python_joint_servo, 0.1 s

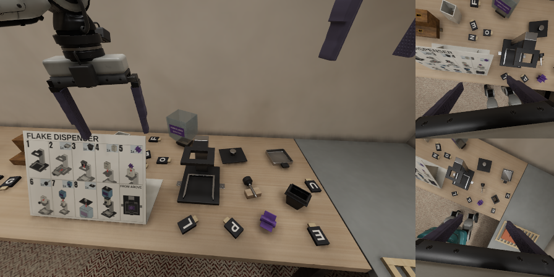R joints -14 144 44 76 -40 113 -154, 375 -305 527, 2 0 -100, 0 -100 0, 128. L joints 122 22 -107 69 -61 97 -135, 524 146 341, 0 0 -100, 0 -100 0, 128. Torso joints 377. Base. Camera 153 -15 561, 79 -15 -59, -19 -98 0
right.servo_j([-0.244, 2.515, 0.764, 1.322, -0.692, 1.974, -2.692])
right.gripper.move(0.128)
left.servo_j([2.129, 0.388, -1.863, 1.213, -1.069, 1.694, -2.362])
left.gripper.move(0.128)
torso.move(0.377)
base.move(0.000, 0.000, 0.000)

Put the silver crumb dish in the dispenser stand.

right.servo_j([-0.181, 2.391, 0.728, 1.536, -0.769, 1.839, -2.633])
right.gripper.move(0.088)
left.servo_j([2.133, 0.392, -1.862, 1.221, -1.068, 1.693, -2.357])
base.move(0.001, 0.000, 0.000)
